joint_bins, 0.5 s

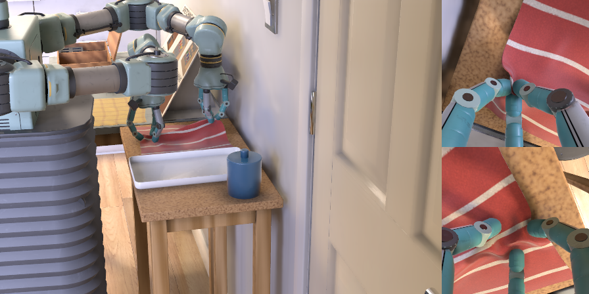R joints 86 -17 -93 84 -127 106 123, 363 195 15, 0 0 -100, -56 83 0, 33, tips 0 -26 146, 20 11 146, -21 14 146. L joints 95 37 -98 92 -119 103 -93, 539 207 54, 0 0 -100, -43 -90 0, 0, tips 0 5 147, 7 -7 148, -7 -6 143. Torso joints 265. Base. Camera 344 -1715 732, 10 92 -37, 99 -12 -1

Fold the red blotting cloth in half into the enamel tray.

128 128 128 126 129 127 126 45 128 129 129 124 126 128 131 126 128 128 128 128 128 128 128 128 70 128 128 128 128 128 128 128 128 128 128 128 128 128
